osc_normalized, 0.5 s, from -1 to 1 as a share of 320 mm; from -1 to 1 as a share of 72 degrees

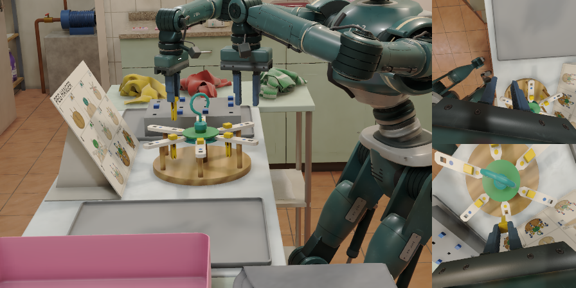R 519 -224 192, 0 -2 -100, 72 69 -1, 17. L 441 123 259, 0 0 -100, 80 -60 0, 30. Base. Camera 1038 1613 697, -31 -89 -32, -94 34 -3

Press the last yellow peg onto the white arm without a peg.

[0.003, 0.018, -0.039, 0.000, 0.002, -0.024, 1.00, 0.000, 0.000, 0.000, 0.000, 0.000, 0.000, 0.45, 0.000, 0.000, 0.000]
